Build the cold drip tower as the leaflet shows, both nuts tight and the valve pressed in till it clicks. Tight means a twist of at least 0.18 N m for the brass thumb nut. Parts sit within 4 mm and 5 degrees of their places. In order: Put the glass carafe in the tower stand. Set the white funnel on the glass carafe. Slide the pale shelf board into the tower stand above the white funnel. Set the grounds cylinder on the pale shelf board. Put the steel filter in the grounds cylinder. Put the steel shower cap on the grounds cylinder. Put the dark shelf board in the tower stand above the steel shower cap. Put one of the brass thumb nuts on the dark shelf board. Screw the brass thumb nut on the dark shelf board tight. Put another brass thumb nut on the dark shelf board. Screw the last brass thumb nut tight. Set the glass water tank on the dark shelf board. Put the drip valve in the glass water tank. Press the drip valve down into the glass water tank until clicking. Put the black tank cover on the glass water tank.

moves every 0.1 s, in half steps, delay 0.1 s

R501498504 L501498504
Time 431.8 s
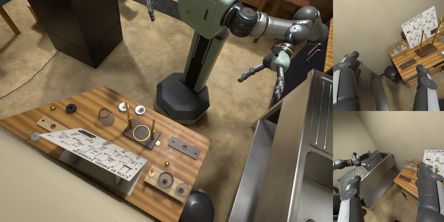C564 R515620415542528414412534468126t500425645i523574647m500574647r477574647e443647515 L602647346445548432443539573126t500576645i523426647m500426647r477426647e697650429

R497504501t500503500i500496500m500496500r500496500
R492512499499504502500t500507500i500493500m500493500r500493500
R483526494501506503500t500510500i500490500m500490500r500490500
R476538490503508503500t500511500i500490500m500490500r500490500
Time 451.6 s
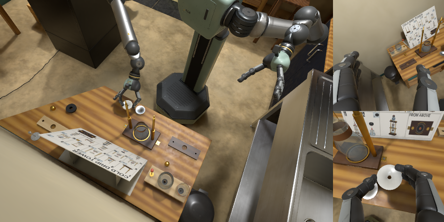C564 R471743375477569432404497528052t500467645i523523645m500536647r477588641e453660486 L602647346445548432443539573126t500576645i523426647m500426647r477426647e697650429

R567434453500514500500m500491499
R565442453500514500500t500506499i500501500m500488498r500498501
R560450449500512500500i500499499r500496502
R549464445500510500500t500508498m500488498r500495503
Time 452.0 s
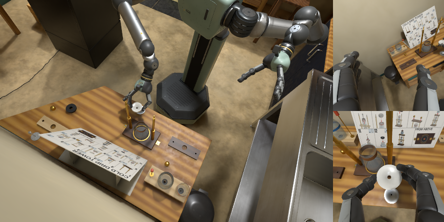C564 R485729364471569434407497538053t500466645i523527646m500536647r477586641e464656471 L603647346445548432443539573126t500576645i523426647m500426647r477426647e697650429

R533478446500508500500i500499500r500496502
R523490453500506500500i500499500r500497501
R513496462500506500500
R507500475r500498501
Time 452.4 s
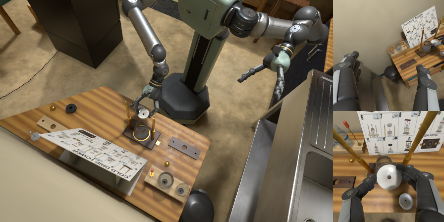C564 R493724352467570436410497543052t500466645i523525645m500536647r477581644e476655459 L603647346445548432443539573126t500576645i523426647m500426647r477426647e697650429

R503500486
hold
R500498500
hold
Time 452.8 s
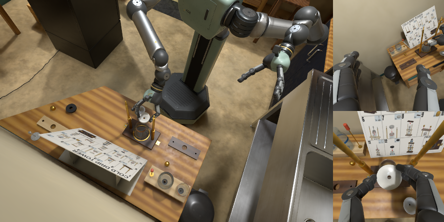C564 R494725348466570437411497545052t500466645i523525645m500536647r477579645e481656456 L602647346445548432443539573126t500576645i523426647m500426647r477426647e697650429

R501498503
hold
hold
R496498494t500507499m500489498r500499500
R491498484
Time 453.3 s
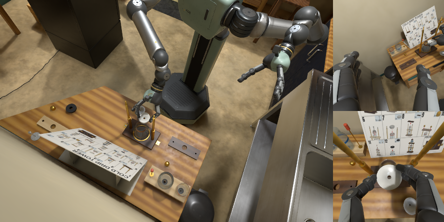C564 R494725348466570437411497545052t500466645i523525645m500536647r477579645e481656456 L603647346445548432443539573126t500576645i523426647m500426647r477426647e697650429

R488500473
R483504469
R488510475
R492514487
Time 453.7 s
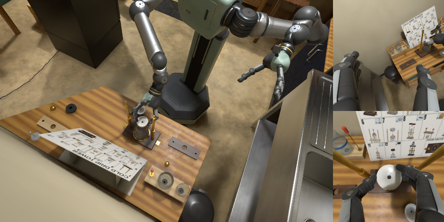C564 R491726342466570437411497545052t500466645i523525645m500536647r477577645e485656454 L603647346445548432443539573126t500576645i523426647m500426647r477426647e697650429

R498516495
R497516501
R501512503
R501508504
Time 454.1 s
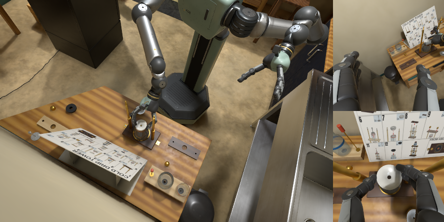C564 R490730339466570437411497545052t500466645i523525645m500536647r477578645e487659453 L602647346445548432443539573126t500576645i523426647m500426647r477426647e697650429

hold
hold
R499504502
hold
hold
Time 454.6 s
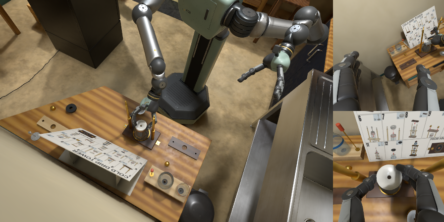C564 R490730339466569437411497545052t500466645i523525645m500536647r477578645e487659453 L603647347445548432443539573126t500576645i523426647m500426647r477426647e697650429

R501504504501502498500t500506499m500491499
Rt500502500m500497500
Rt500499500m500501500
R499502504500500500500i500501500
R499498504t500499500i500502500
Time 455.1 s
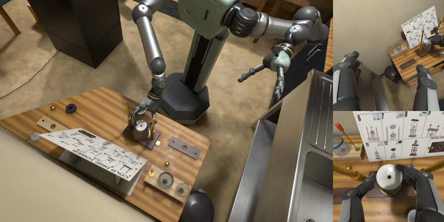C564 R490731339466570437411497545054t500465645i523525645m500537647r477578645e487659453 L603647346445548432443539573126t500576645i523426647m500426647r477426647e697650429

R499494504t500499500m500501500
Rt500497500i500505500m500503500
Rt500492500i500510501m500507500r500508496
Rt500491500i500515501m500508500r500516491
